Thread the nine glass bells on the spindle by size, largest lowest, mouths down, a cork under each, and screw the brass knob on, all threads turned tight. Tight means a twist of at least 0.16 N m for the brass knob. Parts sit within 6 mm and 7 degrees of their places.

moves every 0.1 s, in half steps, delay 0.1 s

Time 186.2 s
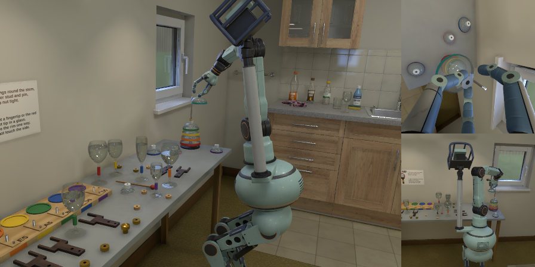C513 R499555743446583511454459579030t500491647i525514647m473516647e557494653

R478458588501512501500
R473486589500514500500
R476520572500514500500
R485546550501510501500
R494550523501506501500
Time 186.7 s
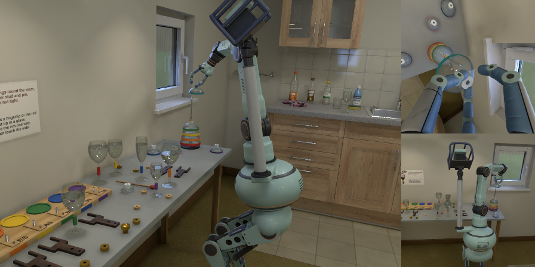C513 R493548764448583517464460584030t500491647i525514647m473516647e552495670

R500542506
R500524500
hold
hold
hold
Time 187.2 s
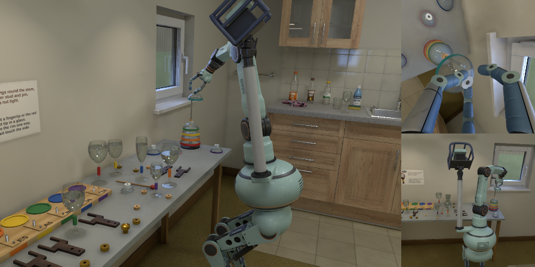C513 R492556768448583519466459585030t500491647i525514647m473516647e551496673

R490504493
R479508487
R474510483
R477508486
R486504492
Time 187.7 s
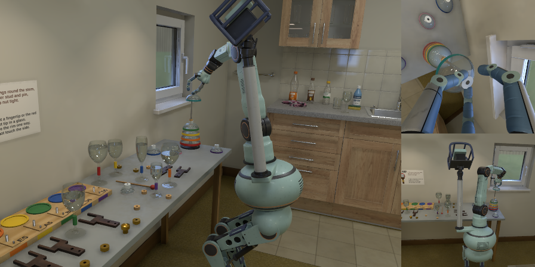C513 R489558765448583519466459585030t500491647i525514647m473516647e551496672

R497502497499498501500
hold
R500498500500500500500
R500498500
hold
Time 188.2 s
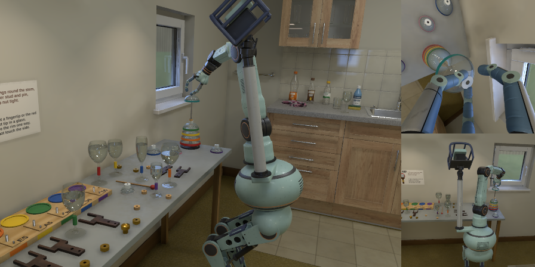C513 R487559764447583519466459585030t500491647i525514647m473516647e551496672

hold
R500504500
R500506500
R500508500
R500508500
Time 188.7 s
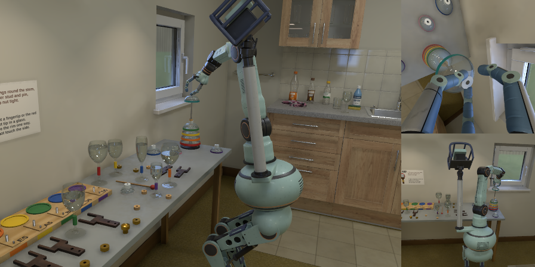C513 R487559764447583519466459585030t500491647i525514647m473516647e551496672

R500508500
R500510500
R500510500
R500510500
R500510500
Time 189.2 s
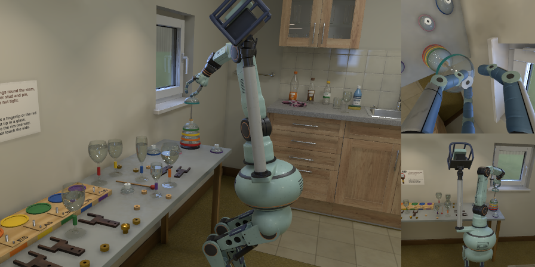C513 R487562764447583519466459585030t500491647i525514647m473516647e550496673

R500508500
hold
R500498500
hold
hold
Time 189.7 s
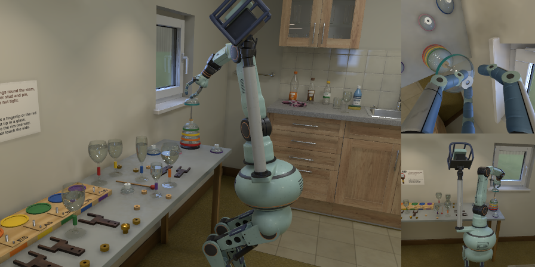C513 R487563765447583519466459585030t500491647i525514647m473516647e550496673

hold
hold
hold
R501498499
R501496499
R501494499
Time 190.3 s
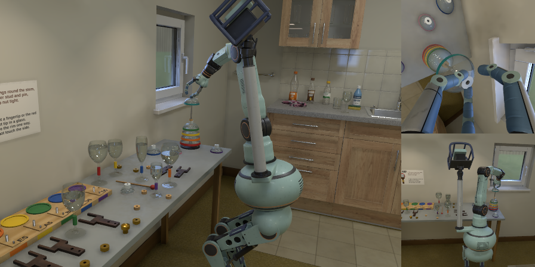C513 R487563764447583519466459584030t500492647i525514647m473516647e550496673

hold
R500500500
R500506500
hold
hold
